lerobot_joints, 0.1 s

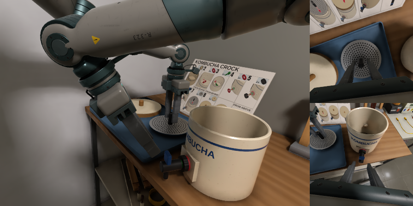R joints 70 -12 -118 108 -131 106 -27, 407 92 128, 50 -23 -83, -42 -91 0, 45. L joints 57 32 -74 69 65 -78 21, 681 272 53, 0 0 -100, -26 -96 0, 43. Torso joints 882. Base. Camera 174 -165 355, 64 68 -35, 74 -67 6
{"right_j1.pos": 70.2, "right_j2.pos": -12.5, "right_j3.pos": -117.8, "right_j4.pos": 108.2, "right_j5.pos": -131.5, "right_j6.pos": 105.8, "right_j7.pos": -26.6, "right_grip.pos": 35, "left_j1.pos": 57.0, "left_j2.pos": 31.6, "left_j3.pos": -73.9, "left_j4.pos": 68.8, "left_j5.pos": 64.7, "left_j6.pos": -78.1, "left_j7.pos": 20.6, "left_grip.pos": 34, "t1.pos": 882.3, "forward.pos": 0.0, "left.pos": 0.0, "turn_left.pos": 0.0}

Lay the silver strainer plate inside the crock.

{"right_j1.pos": 70.2, "right_j2.pos": -12.5, "right_j3.pos": -117.8, "right_j4.pos": 108.2, "right_j5.pos": -131.5, "right_j6.pos": 105.7, "right_j7.pos": -26.6, "right_grip.pos": 35, "left_j1.pos": 57.0, "left_j2.pos": 31.6, "left_j3.pos": -73.8, "left_j4.pos": 68.5, "left_j5.pos": 64.8, "left_j6.pos": -78.0, "left_j7.pos": 20.4, "left_grip.pos": 0, "t1.pos": 882.3, "forward.pos": 0.0, "left.pos": 0.0, "turn_left.pos": 0.0}
